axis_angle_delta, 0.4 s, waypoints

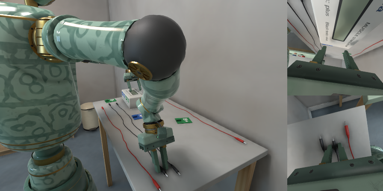R 232 -456 15, -10 -32 -94, -95 30 0, 20. L 557 35 117, -26 -61 -75, 92 -40 1, 56. Base. Camera -81 -712 400, 65 69 -32, 72 -70 -3

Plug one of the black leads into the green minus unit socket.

right position: 0.1 -0.1 -0.3; rotation: -0.72 -0.70 0.00 0.5; gripper: 0.0
left position: 0.0 0.0 0.0
base: 0.0 0.0 0.0
